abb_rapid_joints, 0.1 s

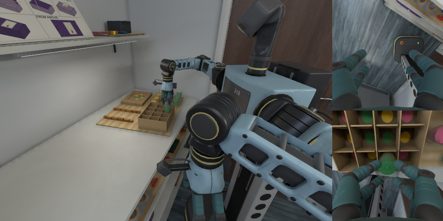R joints 81 92 -75 132 -86 95 -30, 343 -337 142, 0 0 -100, -33 -94 0, 21, tips 19 -18 130, 19 19 131, -19 18 130, -19 -19 130. L joints 122 89 -101 131 -76 105 -47, 331 330 209, 0 0 -100, 0 -100 0, 76, tips 19 46 131, 19 -46 131, -19 -46 131, -19 46 131. Torso joints 702. Base. Camera 423 534 555, -7 -87 -48, -100 8 1
T_ROB_R: MoveAbsJ [81.5,91.5,-74.7,131.6,-85.6,94.8,-30.4], vmax, fine, tool0;
T_ROB_R: g_MoveTo 20.6;
T_ROB_R: Set_thumb [19.3,-18.2,130.1];
T_ROB_R: Set_index [18.6,18.5,130.5];
T_ROB_R: Set_middle [-18.6,18.5,130.3];
T_ROB_R: Set_ring [-18.6,-19.1,130.2];
T_ROB_L: MoveAbsJ [121.8,89.5,-101.0,130.7,-75.7,105.4,-46.9], vmax, fine, tool0;
T_ROB_L: g_MoveTo 76.5;
T_ROB_L: Set_thumb [18.6,46.4,131.2];
T_ROB_L: Set_index [18.6,-46.3,131.0];
T_ROB_L: Set_middle [-18.6,-46.1,131.2];
T_ROB_L: Set_ring [-18.6,46.2,131.5];
Set_torso [702.1];
Set_base [0.0,0.0,0.0];

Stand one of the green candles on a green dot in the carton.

T_ROB_R: MoveAbsJ [77.1,91.9,-78.3,132.1,-90.8,88.7,-30.5], vmax, fine, tool0;
T_ROB_R: g_MoveTo 5.8;
T_ROB_R: Set_thumb [18.2,-3.8,124.2];
T_ROB_R: Set_index [18.6,-5.5,119.5];
T_ROB_R: Set_middle [-18.6,-4.0,120.3];
T_ROB_R: Set_ring [-18.6,3.3,120.2];
T_ROB_L: g_MoveTo 76.1;
T_ROB_L: Set_thumb [18.6,46.2,131.3];
T_ROB_L: Set_index [18.6,-46.0,131.1];
T_ROB_L: Set_middle [-18.6,-46.8,131.5];
T_ROB_L: Set_ring [-18.6,46.6,131.5];
